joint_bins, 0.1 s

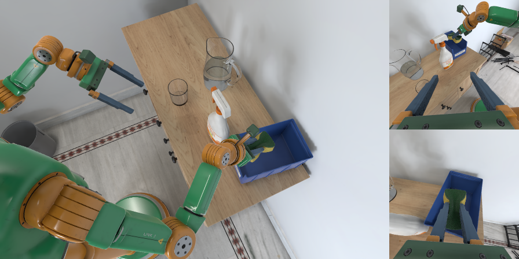R joints -3 41 12 99 -165 65 39, 410 -459 978, 55 -44 -71, -63 -78 -1, 25. L joints 47 16 -40 101 -109 78 -25, 382 -80 1099, 10 -77 -63, -99 -13 0, 80. Torso joints 920. Camera 117 -381 1673, 36 16 -92, 36 -93 -2

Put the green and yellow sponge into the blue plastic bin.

162 134 98 90 128 120 140 69 128 128 128 128 128 128 128 255 128
